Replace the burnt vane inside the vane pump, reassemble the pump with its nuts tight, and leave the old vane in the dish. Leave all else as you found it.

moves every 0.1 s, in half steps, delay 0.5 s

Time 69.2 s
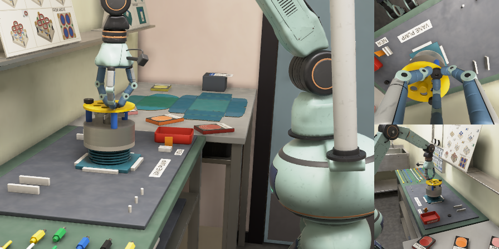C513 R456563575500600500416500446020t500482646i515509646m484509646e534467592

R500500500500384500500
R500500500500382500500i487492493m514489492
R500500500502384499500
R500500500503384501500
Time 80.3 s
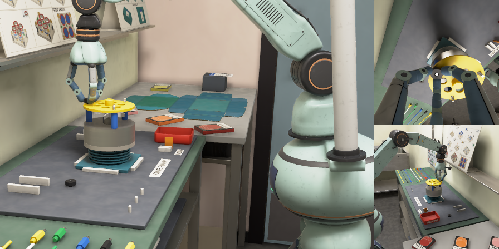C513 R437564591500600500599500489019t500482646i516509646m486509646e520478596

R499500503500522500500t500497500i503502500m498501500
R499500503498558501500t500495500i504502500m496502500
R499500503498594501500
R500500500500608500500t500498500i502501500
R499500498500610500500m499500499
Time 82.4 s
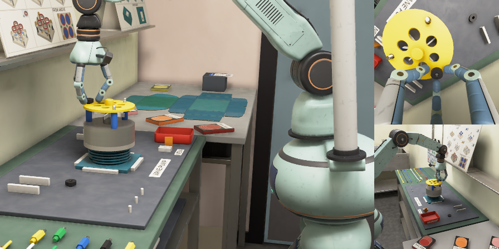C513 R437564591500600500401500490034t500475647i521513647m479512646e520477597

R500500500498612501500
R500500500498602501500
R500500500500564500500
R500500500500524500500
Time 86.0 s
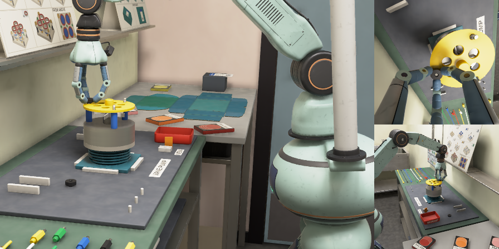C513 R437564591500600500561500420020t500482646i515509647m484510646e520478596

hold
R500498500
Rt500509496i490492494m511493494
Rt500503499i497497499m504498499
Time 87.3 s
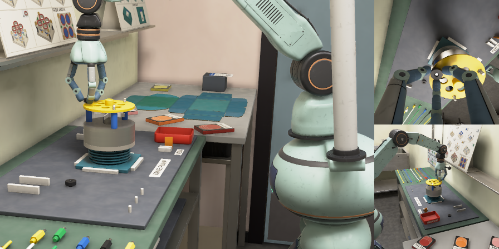C513 R437564591500600500597500476028t500478646i518511646m481511646e521477597

R500500500497612499500
R500500500499614498500
R500500500500612500500
R500500500500610500500
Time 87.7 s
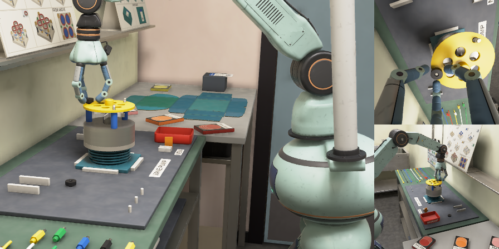C513 R437564591500600500541500409034t500475646i522513646m478512646e521477596

R500500500498610501500
R500500500498610501500
R500500500500610500500
R500500500500610500500
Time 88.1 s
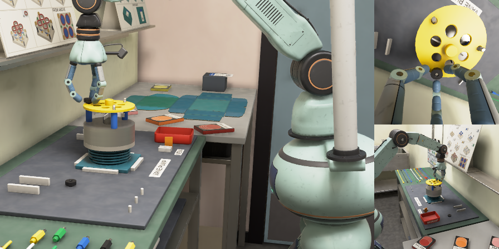C513 R437564591500600500459500409034t500475646i522513646m478512646e521477596

R500500500498612501500
R500500500498612501500
R500500500500612500500
R500500500500610500500
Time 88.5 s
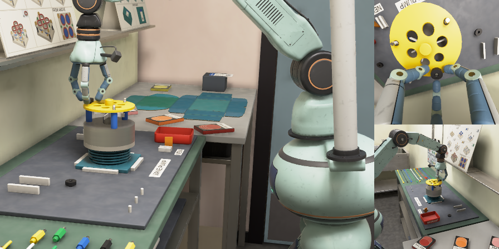C513 R437564591500600500408500460034t500475646i522513646m478512646e521477596

R500500500498612501500
R500500500498612501500
R500500500500612500500
R500500500500604500500
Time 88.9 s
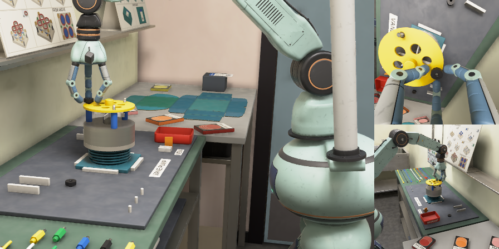C513 R437564591500600500409500541034t500475646i522513646m478512646e521477596

R500500500500566500500
hold
hold
hold
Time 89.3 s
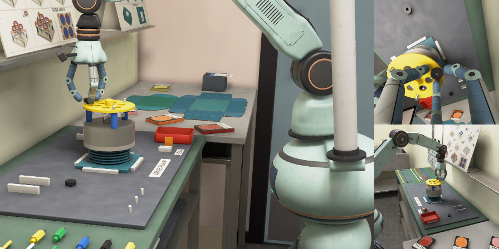C513 R437564591500600500470500595034t500475646i522513646m478512646e520477596

Rt500505500i496497500m504498500
hold
Rt500505500
R500500500500498500500t500505500i496498500m504498500
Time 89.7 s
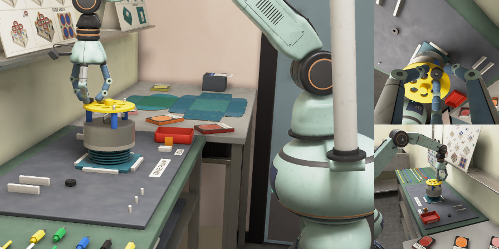C513 R437564591500600500509500600034t500475646i522513646m478512646e520478596

R500500500500494500500t500505500i496498500m504498500
R500500500500482500500t500500499i498499500m504498500
R500500500500446500500t500502499i497498499m502499499
R500500500500408500500t500507497i492494496m508496496
R500500500500390500500t500512495i486491492m513493493
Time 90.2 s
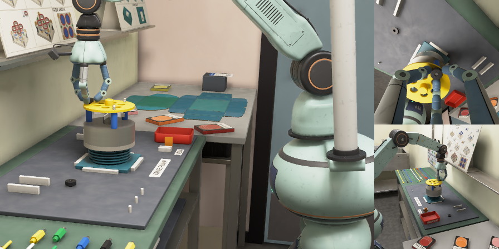C513 R437564591500600500509500600025t500480647i518510647m482510646e520478596

R500500500500390500500t500513494i485490491m515492492
R500498500500390500500
R500498500500388500500t500511495
R500498500502388499500i486491492
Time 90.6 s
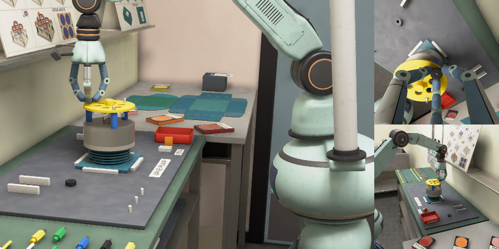C513 R437564591500600500469500595022t500481646i517510647m484509647e520478596

R500498500503386501500m515493492
R500498500500388500500
R500498500500388500500
R500498500500390500500
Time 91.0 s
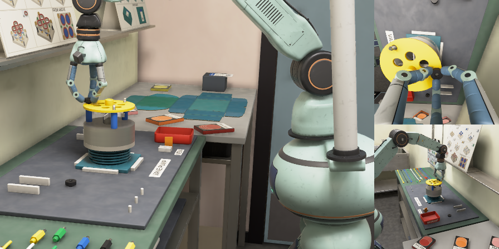C513 R437564591500600500414500550020t500483646i516509646m484509646e520477596

R500498500502388499500
R500498500502390499500
R500498500500388500500
R500498500500388500500
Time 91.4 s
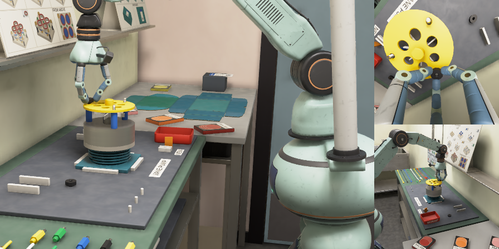C513 R437564591500600500409500458020t500482646i516509646m484508646e521477597

R500498500503386501500
R499498498503388501500
R500498500500388500500
R500498500500388500500
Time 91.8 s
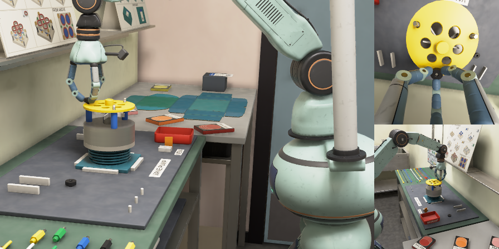C513 R437564591500600500460500408020t500482646i516509646m484508646e520477596

R500498500502388499500
R500498500502386499500
R500498500500396500500
R500498500500434500500
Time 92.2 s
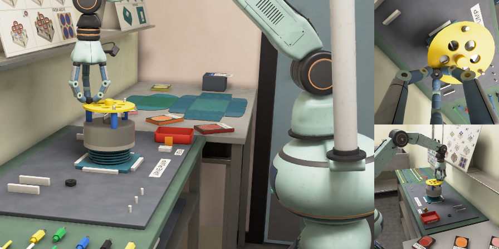C513 R437564591500600500552500415020t500482646i516509646m484508646e521477596

hold
Rm516494492
hold
hold
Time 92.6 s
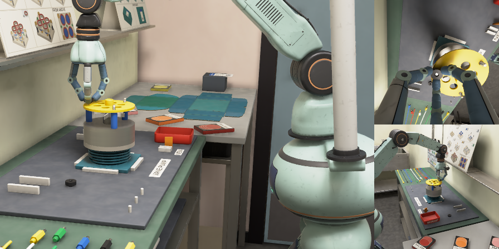C513 R437564591500600500596500471020t500482646i516509646m484508646e520478596

hold
hold
hold
hold
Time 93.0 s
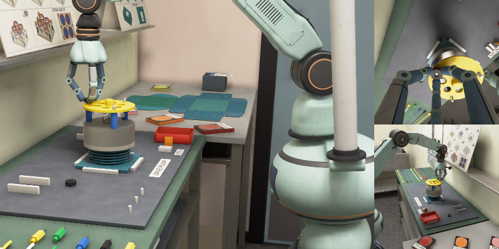C513 R437564591500600500599500490020t500482646i516509646m484509646e520478596

Rt500506498i492496497m508497497
R500498500500502500500t500499500i499500500m501500500
R500498500500508500500t500498500i502501500m498501500
R500498500500520500500t500496500i504502500m497502500
R500498500500556500500t500496499i504502499m496502499
R500500500498592501500t500497500
R502502499498608501500t500497500i502501500m498501500
R502500499500610500500
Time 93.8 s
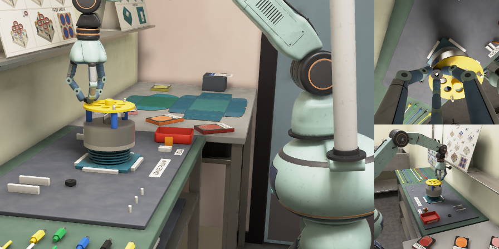C513 R437564591500600500599500487023t500481647i517510647m483510647e520478596

R500500500500612500500m499501500
R500500500500612500500m499501500
R500500500498610501500
R500500500498612501500
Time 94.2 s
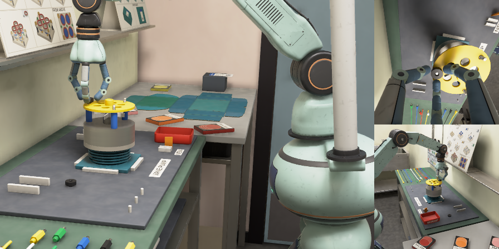C513 R437563591500600500581500442031t500477646i521512646m480512646e521477596

R500500500500610500500
R500500500499610498500
R500500500498610501500
R498500501498612501500
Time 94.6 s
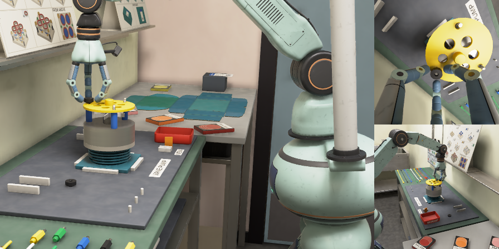C513 R437563591500600500511500401033t500476646i521512646m479512646e521477596

R500500500498612501500
R500500500500612500500
R500500500500610500500
R500500500498612501500
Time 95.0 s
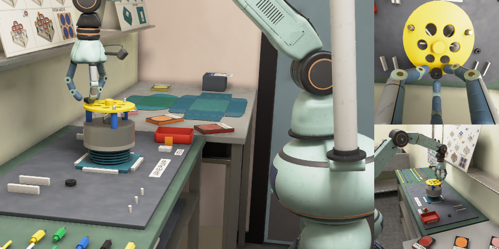C513 R437563591500600500433500425033t500476646i521512647m479513646e521477596

R500500500498612501500
R500500500498610501500
R500500500500610500500
R500500500500610500500
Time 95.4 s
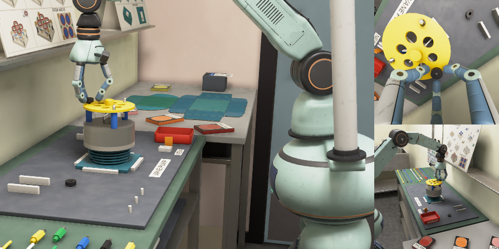C513 R437563591500600501400500500033t500476646i521512647m479513646e521477596

R500500500498612501500
R500500500498604501500
R500498500500564500500
hold
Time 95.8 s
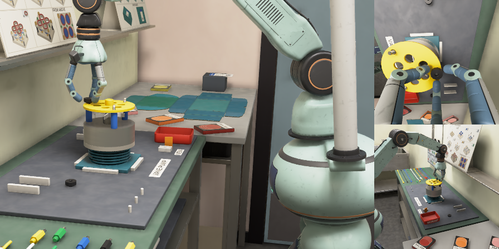C513 R437563591500600500433500574033t500476646i521512647m479513646e521477596

R500500500500502500500
hold
hold
hold
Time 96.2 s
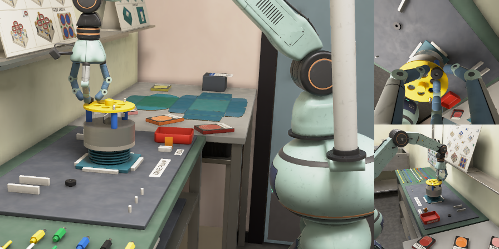C513 R437563591500600500507500600033t500476646i521512647m479513646e521477596

R500502500
hold
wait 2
Rt500504500i496498500m503498500
hold
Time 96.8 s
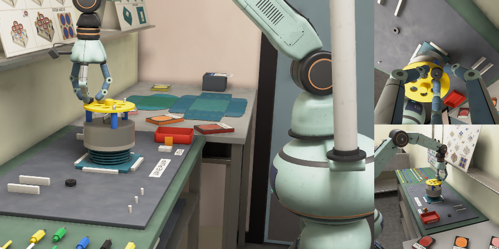C513 R437563591500600500508500600033t500476646i521512647m479513646e521477596

Rt500504500i496498500
R500500500500498500500t500504500i496498500m503498500
R500500500500494500500t500504500i496498500m503498500
R500500500500482500500t500499500i496497500m503498500
R500500500500446500500t500499500i500500499m504498501
R500500500500410500500t500504499i496497498m503499499
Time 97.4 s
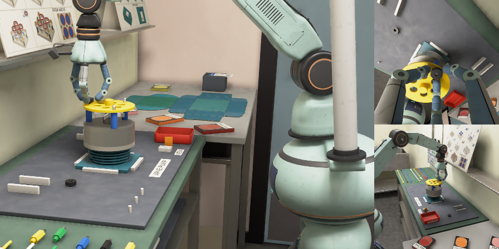C513 R437564591500600500508500600029t500478646i519511647m480512646e521477596

R500500500502392499500t500509497i490494495m508496496
R499500498502388499500t500513495i485490492m514493492
R499500498500388500500t500513494i484490491m514493492
R500500500500388500500
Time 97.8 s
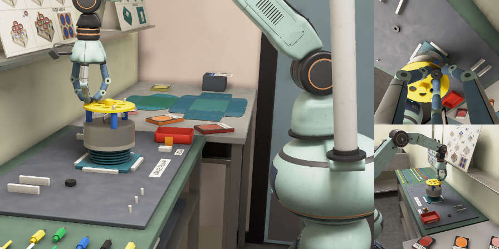C513 R437564591500600500496500600024t500480647i516510647m483510647e521477596

R500500500500388500500
R500500500502390499500t500511495i486489492
R500500500502388499500
R500500500500388500500
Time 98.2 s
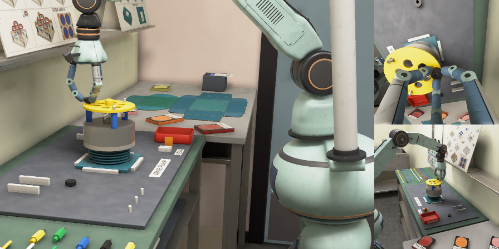C513 R437564591500600500425500567020t500482646i515510646m484508646e521477596

R500500500500390500500
R500498500502388499500
R500498500502388499500
R500500500500388500500
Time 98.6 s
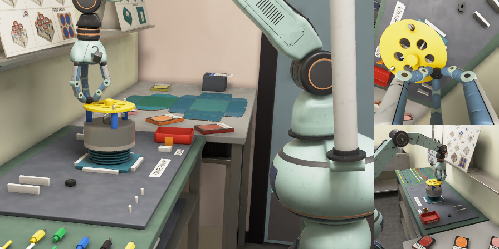C513 R437564591500600500400500499020t500482646i514511646m484508646e521477596

R500500500500388500500m514495493
R500500500500388500500
R499500498502388499500
R500500500503388501500
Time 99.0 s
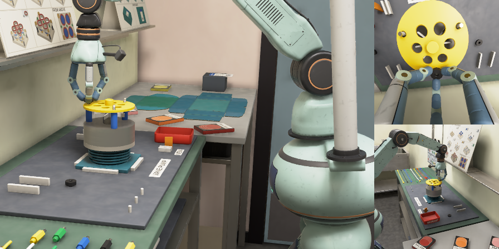C513 R437564591500600500443500418020t500482646i515510646m484508646e521477596

R500500500501390502500
R500498500500388500500
R500498500500388500500
R500500500500396500500
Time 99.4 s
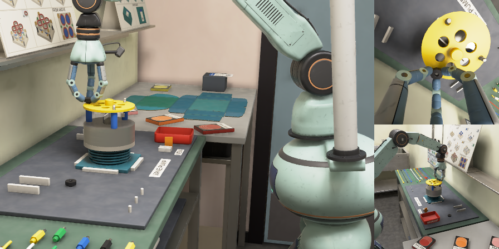C513 R437564591500600500523500403020t500482646i515510646m484509646e520478596

R500500500500434500500
hold
Rt500510496i488490493m511496495
R500500500500500500500t500508496i490491494m509498496
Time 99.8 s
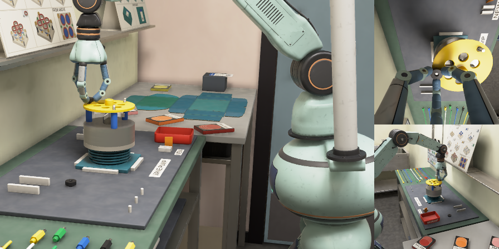C513 R437563591500600500588500452020t500482646i515510646m484509646e521477596

hold
Rt500506497i492493495m507498497
Rt500502499i497498499m502499499
R500500500500502500500t500499500i501501500m499500500
